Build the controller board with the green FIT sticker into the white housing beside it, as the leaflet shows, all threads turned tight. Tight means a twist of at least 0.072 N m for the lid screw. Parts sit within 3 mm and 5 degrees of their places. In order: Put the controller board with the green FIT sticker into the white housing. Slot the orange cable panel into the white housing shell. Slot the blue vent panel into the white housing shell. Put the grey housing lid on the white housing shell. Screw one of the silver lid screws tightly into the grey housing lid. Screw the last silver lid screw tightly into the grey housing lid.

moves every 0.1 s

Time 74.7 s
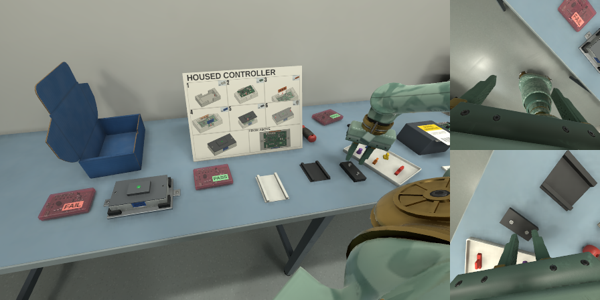C541 R609619363500600500414500550027e618529300 L399571261499600500578500563110e382523190 E461541

hold
hold
R498506502500500500493
R497512503
R498513502
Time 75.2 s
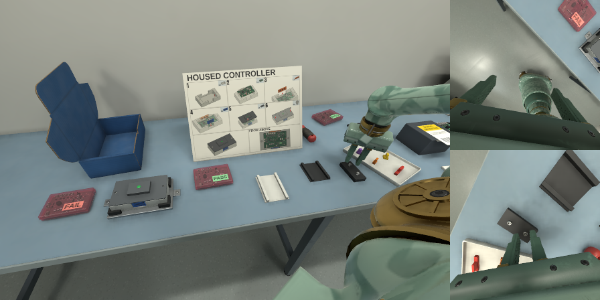C541 R608622364500600500414500550020e618531301 L399571261499600500578500563110e382523190 E461541

R499511501
R501507500
hold
hold
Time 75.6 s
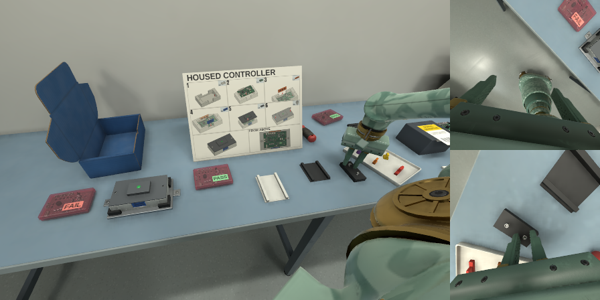C541 R608625364500600500414500550020e617532303 L399571261499600500578500563110e382523190 E461541

hold
R499499500500500500495
hold
R500500499500500500495
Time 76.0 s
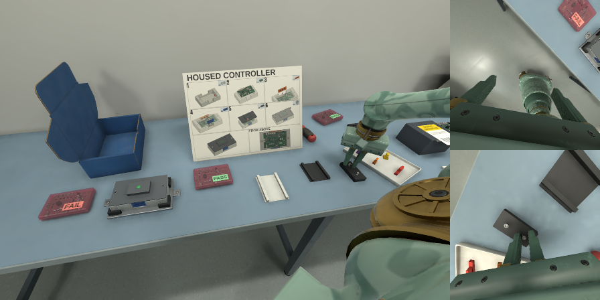C541 R608625364500600500414500550010e617532303 L399571261499600500578500563110e382523190 E461541

hold
R501499500500500500497
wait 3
R500500499500500500497
R500500499500500500505
